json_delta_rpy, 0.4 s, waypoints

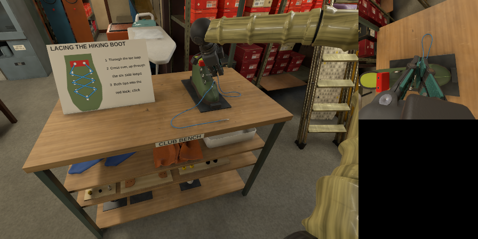R 763 -464 148, 22 -54 -81, -79 38 -47, 5. Camera 130 -31 470, 72 -28 -63, -36 -93 0

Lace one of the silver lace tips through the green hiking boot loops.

{"arm": {"position": {"x": 1.7, "y": 1.4, "z": -0.6}, "rotation": {"roll": -0.2, "pitch": -0.4, "yaw": 0.0}, "grip": 0.00}}
